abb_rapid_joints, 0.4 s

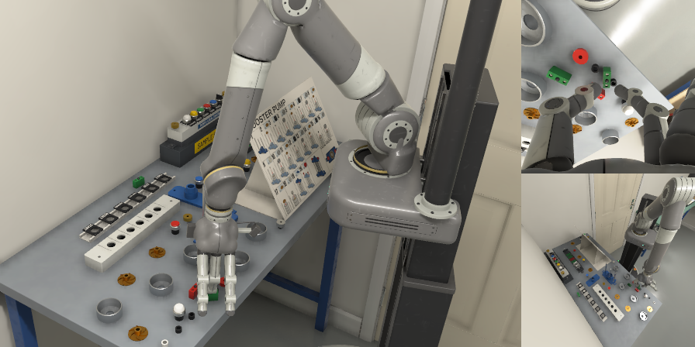R joints -23 36 8 131 -10 8 -75, 410 225 921, 7 11 -99, -36 93 8, 21, tips 0 -23 176, 30 125 157, 0 21 178, -30 124 157. Torso joints 892. Base. Camera 139 1292 1903, 13 -84 -53, -98 -19 6
MoveAbsJ [-23.2,35.8,7.8,131.4,-10.2,7.5,-75.4], vmax, fine, tool0;
g_MoveTo 20.6;
Set_thumb [0.0,-23.2,176.0];
Set_index [30.3,124.9,156.7];
Set_middle [0.0,20.7,177.8];
Set_ring [-30.3,124.4,157.1];
Set_torso [891.9];
Set_base [0.0,0.0,0.0];

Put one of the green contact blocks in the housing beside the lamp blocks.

MoveAbsJ [-23.6,37.7,7.2,131.2,-10.1,5.7,-74.9], vmax, fine, tool0;
g_MoveTo 20.4;
Set_thumb [0.0,-23.3,176.2];
Set_index [30.3,125.3,157.0];
Set_middle [0.0,20.8,177.7];
Set_ring [-30.3,124.1,157.2];
Set_base [-0.1,0.0,0.0];
